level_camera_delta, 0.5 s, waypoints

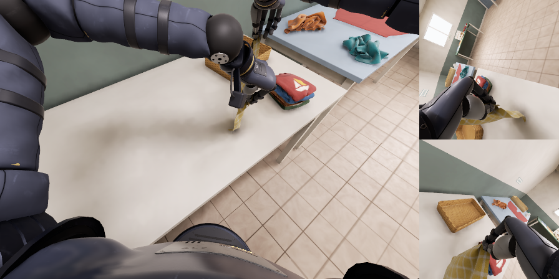R 146 248 566, 7 98 16, 37 -18 91, 0, tips 15 41 124, 21 47 125, 8 49 126, -13 47 122, -28 49 109. L 119 330 361, -3 94 33, -99 0 -11, 0, tips 13 -42 124, 21 -48 125, 5 -50 127, -13 -47 122, -27 -49 109. Base. Head 8 56. Camera 555, 0 83 56, 100 0 0

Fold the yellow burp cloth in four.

R498507506498485501500t505533483i497482491m497488493r500501500 L496464494487510499501t507468482i498519491m499512493r500500500l500500500 B500500500
